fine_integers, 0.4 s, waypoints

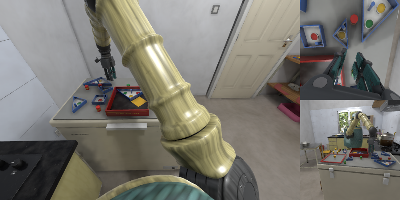R 872 -361 971, -1 0 -100, 48 -88 0, 28. Base. Head -43 40. Camera 113 -58 1387, 57 -52 -64, -68 -74 0
87187,-36150,97105,-30440,-7751,179,2817,0,0,0,-7425,6964

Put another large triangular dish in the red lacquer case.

97935,-32568,96720,-31363,-1065,-20,2817,12,0,6,-7422,6965
